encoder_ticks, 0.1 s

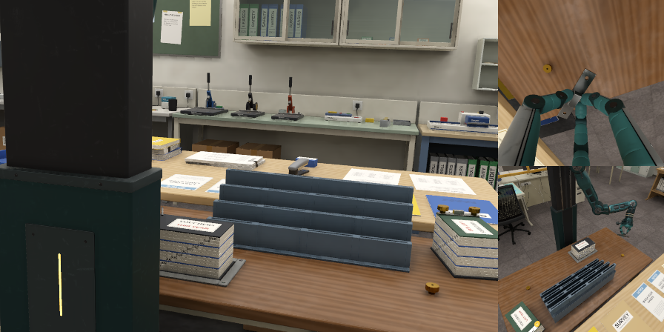R joints -49 23 84 -42 -110 -92, 406 264 178, 0 0 -100, -60 80 0, 10, tips 0 -23 153, 7 4 152, -7 4 152. Torso joints 793. Base. Camera -813 -439 461, 95 23 -19, 24 -97 4
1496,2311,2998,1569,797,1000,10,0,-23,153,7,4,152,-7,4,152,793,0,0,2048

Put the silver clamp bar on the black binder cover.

1496,2310,2999,1568,797,1000,0,0,-11,148,3,-4,148,-2,-4,147,793,0,0,2046
